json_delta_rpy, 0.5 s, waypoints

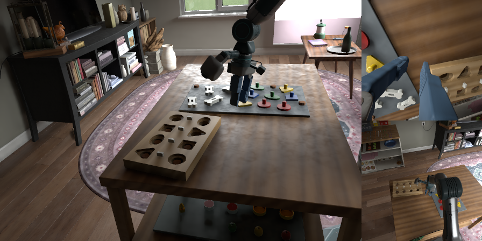R 598 -27 83, 12 11 -99, 53 83 16, 31. Base. Camera 483 920 529, 29 -83 -47, -96 -28 -8

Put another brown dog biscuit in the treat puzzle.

{"arm": {"position": {"x": -173.2, "y": -108.4, "z": -0.9}, "rotation": {"roll": 0.5, "pitch": 2.4, "yaw": 5.7}}, "base": {"forward": 0.1, "left": 0.1, "turn_left": 0.0}}
